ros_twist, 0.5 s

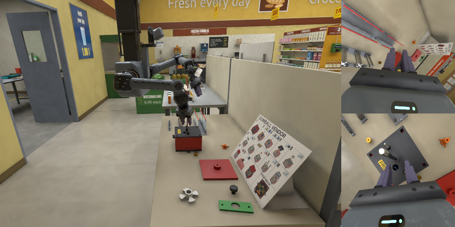R 469 -347 181, 11 44 -89, 97 -24 0, 36. L 527 53 277, 37 -43 -82, 53 -63 57, 20. Base. Camera 603 -1495 631, -19 93 -32, 98 19 -3

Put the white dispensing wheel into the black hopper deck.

right_twist: {linear: {x: 0.024, y: -0.163, z: 0.003}, angular: {x: 0.00, y: 0.01, z: -0.68}}
right_gripper: {position: 0.055}
left_twist: {linear: {x: 0.000, y: 0.000, z: 0.000}, angular: {x: 0.00, y: 0.00, z: 0.00}}
left_gripper: {position: 0.020}
cmd_vel: {linear: {x: 0.000, y: 0.000}, angular: {z: 0.000}}
